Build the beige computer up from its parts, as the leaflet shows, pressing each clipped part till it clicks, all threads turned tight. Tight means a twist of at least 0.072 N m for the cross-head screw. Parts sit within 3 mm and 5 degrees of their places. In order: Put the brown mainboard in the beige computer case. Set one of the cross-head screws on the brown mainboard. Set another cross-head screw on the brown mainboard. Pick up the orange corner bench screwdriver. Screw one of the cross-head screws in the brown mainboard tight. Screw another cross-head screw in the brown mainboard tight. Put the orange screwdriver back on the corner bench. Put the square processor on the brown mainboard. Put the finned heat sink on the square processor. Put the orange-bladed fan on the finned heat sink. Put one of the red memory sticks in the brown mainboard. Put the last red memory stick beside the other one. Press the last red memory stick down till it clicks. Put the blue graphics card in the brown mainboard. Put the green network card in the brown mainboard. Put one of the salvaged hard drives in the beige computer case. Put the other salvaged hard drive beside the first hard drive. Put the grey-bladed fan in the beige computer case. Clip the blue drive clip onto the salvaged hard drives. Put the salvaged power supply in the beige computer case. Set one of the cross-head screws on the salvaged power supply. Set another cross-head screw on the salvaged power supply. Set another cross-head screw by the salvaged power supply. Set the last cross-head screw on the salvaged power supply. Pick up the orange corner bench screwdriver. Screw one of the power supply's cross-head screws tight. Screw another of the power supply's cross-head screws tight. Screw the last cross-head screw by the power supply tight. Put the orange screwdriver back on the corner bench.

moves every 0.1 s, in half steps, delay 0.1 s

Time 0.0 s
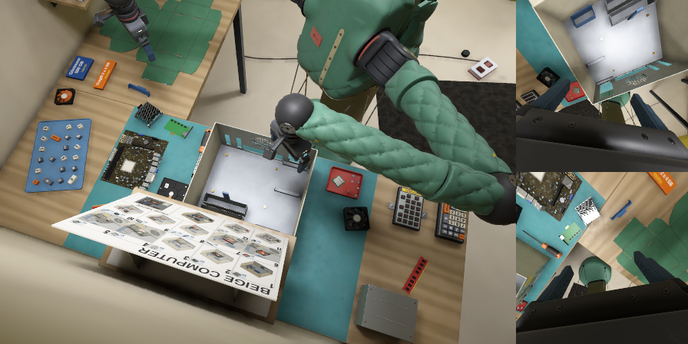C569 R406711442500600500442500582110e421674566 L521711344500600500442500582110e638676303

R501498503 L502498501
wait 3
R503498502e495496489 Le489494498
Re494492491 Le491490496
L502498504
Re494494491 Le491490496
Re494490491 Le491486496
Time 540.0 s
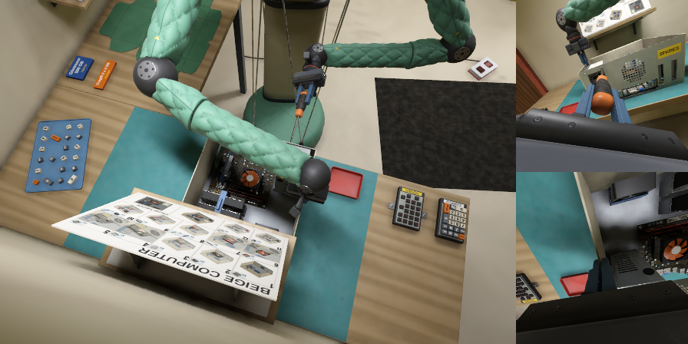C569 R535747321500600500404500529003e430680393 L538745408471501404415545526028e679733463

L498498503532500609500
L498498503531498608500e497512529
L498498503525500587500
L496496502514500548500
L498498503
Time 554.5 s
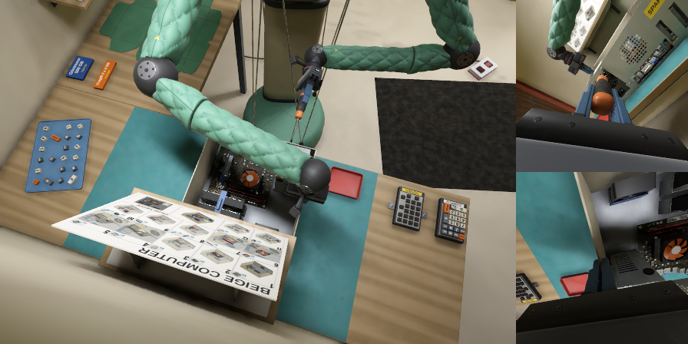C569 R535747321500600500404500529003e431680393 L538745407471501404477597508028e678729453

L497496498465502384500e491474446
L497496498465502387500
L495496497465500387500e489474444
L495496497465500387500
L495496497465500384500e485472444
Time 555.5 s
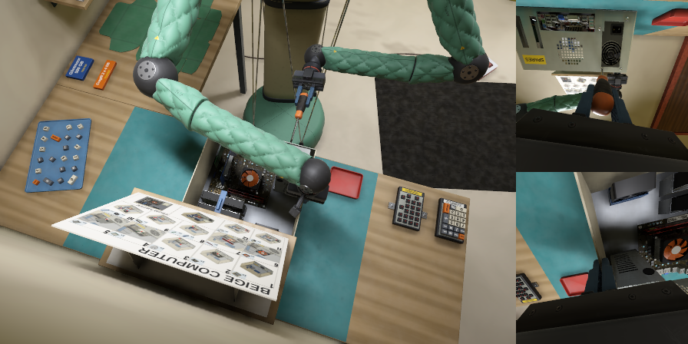C569 R535747321500600500404500529003e431680393 L538745407471500404591470472028e672718429

L495498497465500384500e477464441
L498498496465502384500
L496498495472502406500e477464448
L498498496485500451500
L495498497496500485500
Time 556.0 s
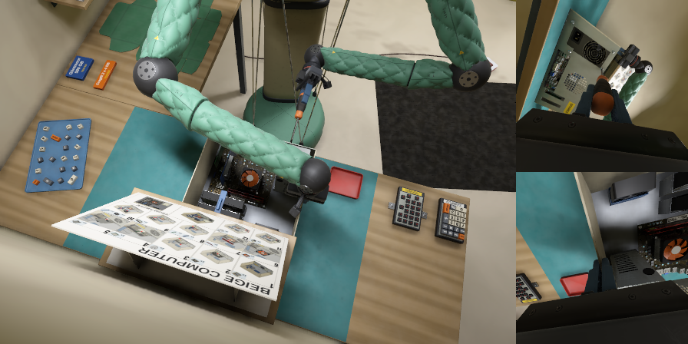C569 R535747321500600500404500529003e431680393 L538745407471500404529405491028e666711417

hold
hold
L498498499503500514500
L499496502508500524500
L498496506
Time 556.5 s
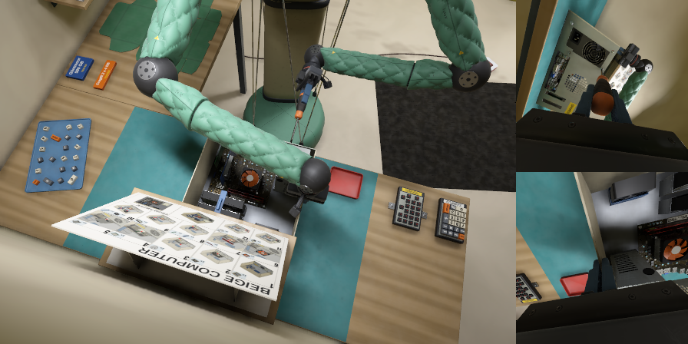C569 R535747321500600500404500529003e430680393 L538745407471500404533406490028e666711417

L500496510503500509500
L500498510511500544500e512508515
L500498507525500587500e521516533
L499496504531500608500
L499496504533500612500e525522546
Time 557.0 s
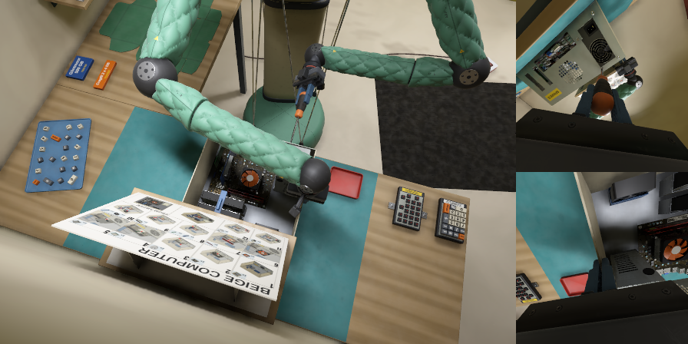C569 R535747321500600500404500529003e430680393 L538745408471501404571433478028e669714422

L499498504535500616500e521522543
L498498503532500613500e518520541
L499498502534500615500e517518543
L501498503534500615500e516516540
L501498503535500613500
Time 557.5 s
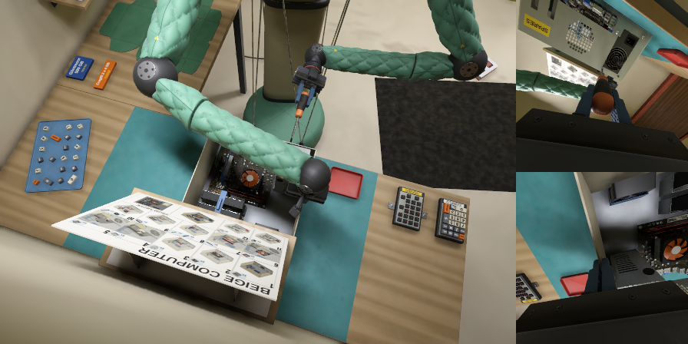C569 R535747321500600500404500529003e430680393 L538744408471500404589535472028e674721435

L498498503533500612500e510518538
L498498503533498612500
L498498503533500612500e506516533
L498498503532500609500
L499498502532500606500e506512531
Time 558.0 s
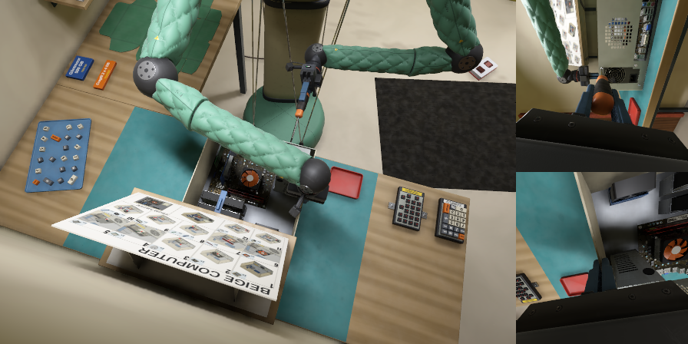C569 R535747321500600500404500529003e430680393 L538745408471500404513599496028e677726447

L499500504532500606500e506510531
L498498503533500612500
L498498503532500609500e503512531
L498498503531500608500
L499498502532500609500e503512528
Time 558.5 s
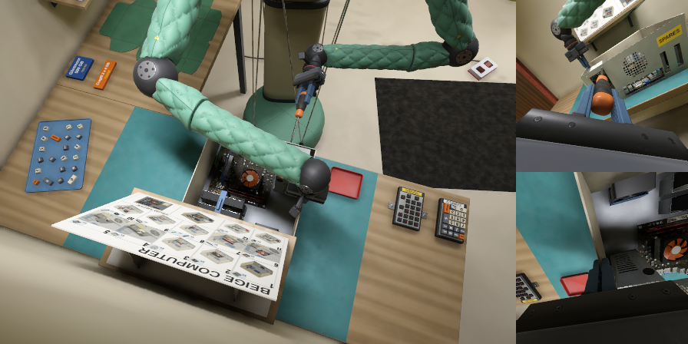C569 R535747321500600500404500529003e430680393 L538745408471501404426563523028e678730457

L498498503532500609500
L498496503532500606500e500510529
L498498503532500609500e498510528
L496498502528500591500
L498498503514500548500
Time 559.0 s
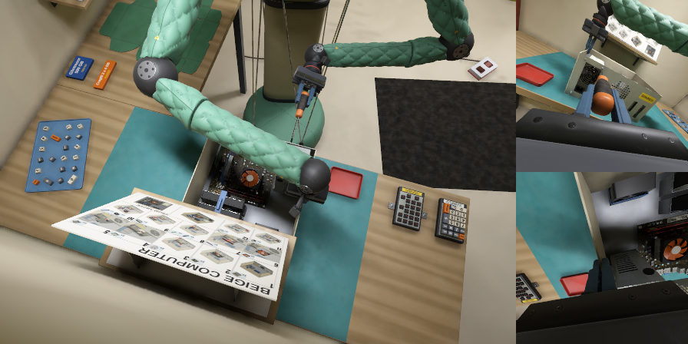C569 R535747321500600500404500529003e431680393 L538745408471501404410466527028e679734467

hold
hold
hold
L497498501
L497498498
L496496495
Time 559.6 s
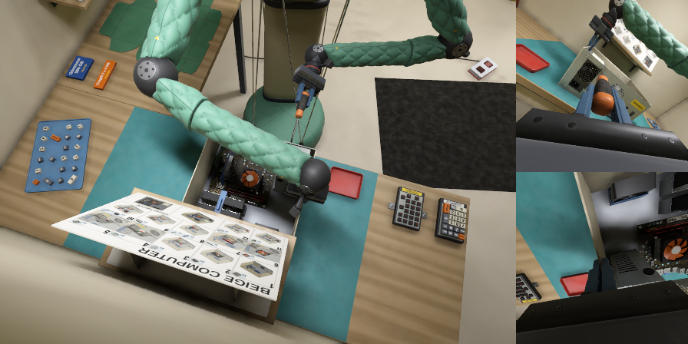C569 R535747321500600500404500529003e431680393 L538745408471501404415454526028e679735469

L496496492497500493500
L496498495486500457500e497490469
L497498498473500414500
L498498496467500395500e496484452
L498498496466500390500e497482447
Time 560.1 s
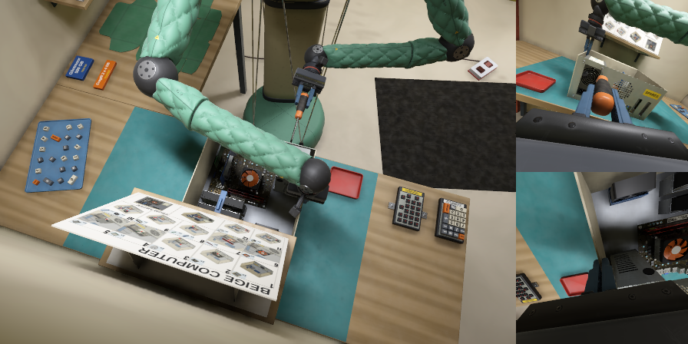C569 R535747321500600500404500529003e431680393 L538745407471501404404495529028e678734465

L498496496466500390500
L498496496466500390500e496482452
L498496496465500387500
L497496498465500387500e494478448
L497496498464500386500
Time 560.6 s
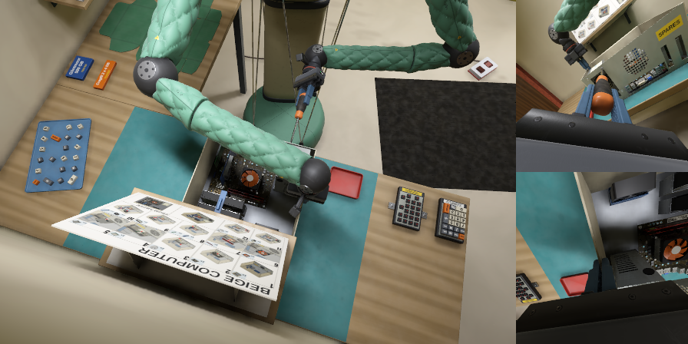C569 R535747321500600500404500529003e431680393 L538745407471501404447583517028e678730455

L497498498464500389500e492478448
L497498498465500387500
L497496498466500390500e492476448
L497496498465502387500
L497496498465500384500e489474444
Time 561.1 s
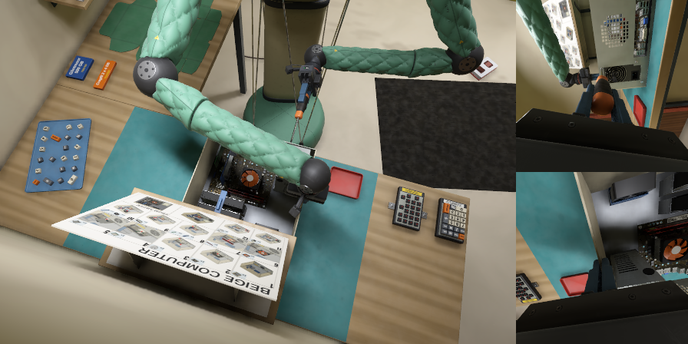C569 R535747321500600500404500529003e431680393 L538745407471500404542590488028e676725444

L495496497465500384500
L495498497463500383500e483472443
L497498498465502384500
L497498498463502383500e482466442
L497498498469500399500
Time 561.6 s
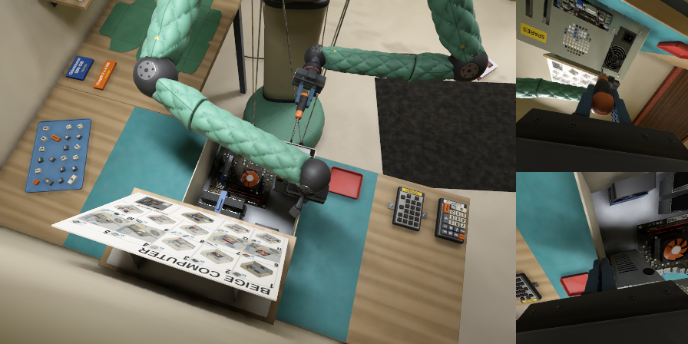C569 R535747321500600500404500529003e431680393 L538744407471500404596505471028e673719432

L495498497483500440500
L497498498492500476500
hold
hold
L497496498504500515500e501496496
L497496498509500533500
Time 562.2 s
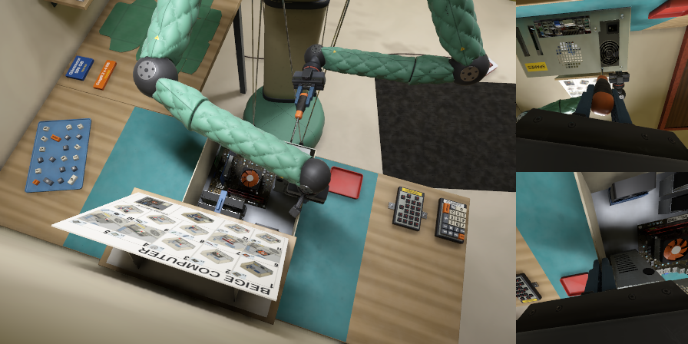C569 R535747321500600500404500529003e430680393 L538745407471500404591470472029e671717427

L498496503508500527500
L501498513503500514500
L506504523506500526500
L511512529512500547500e517510528
L515520520521500569500e519510532
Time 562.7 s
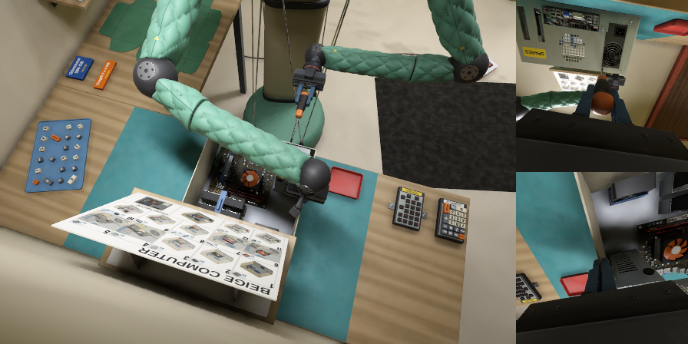C569 R535747321500600500404500529003e430680393 L539745409471500404595494471029e673719431

L514524507525500587500e521510536
L513528502529500597500e521510541
L511526502530500598500e517510538
L512528503531500601500e517508536
L513528502529500600500e516508533
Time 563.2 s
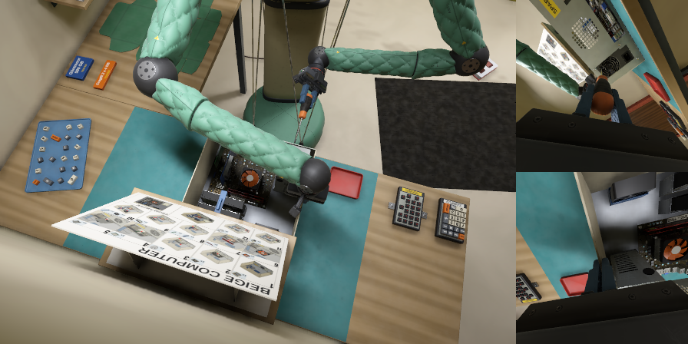C569 R535747321500600500404500529003e430680393 L543752411471500404570568479029e678722442

L513528502529500600500e515506532
L512528501530500598500e513508531
L513528502529500600500e511506529
L513528502529500600500e511506529
L513526502530500598500e511504527
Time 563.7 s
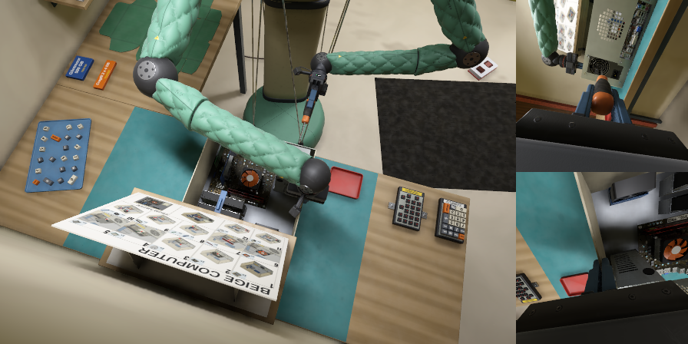C569 R535747321500600500404500529003e430680393 L546760410471500404488599504029e682725451

L512526503530500598500e509506526
L513526502529500600500e509504523
L512528501529500600500e507504522
L512528501529500600500e505504521
L513528502529500600500e505504521
